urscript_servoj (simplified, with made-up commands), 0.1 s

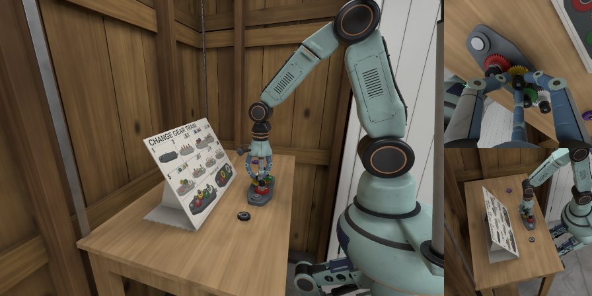R joints 6 2 127 2 39 66, 333 -34 62, 0 0 -100, 30 -96 0, 27, tips 0 -22 147, 19 9 146, -18 13 146. Torso joints 155. Base. Camera 215 714 404, 33 -90 -29, -94 -33 -2
servoj([0.0982, 0.0405, 2.2182, 0.0312, 0.6892, 1.1499])
rq_move(206)
set_thumb([0.000, -0.022, 0.147])
set_index([0.019, 0.009, 0.146])
set_middle([-0.018, 0.013, 0.146])
set_torso([0.155])
set_base([0.000, 0.000, 0.0000])

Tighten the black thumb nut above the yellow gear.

servoj([0.0975, 0.0405, 2.2182, 0.0294, 0.6893, 0.7966])
rq_move(204)
set_index([0.020, 0.010, 0.146])
set_middle([-0.019, 0.012, 0.146])
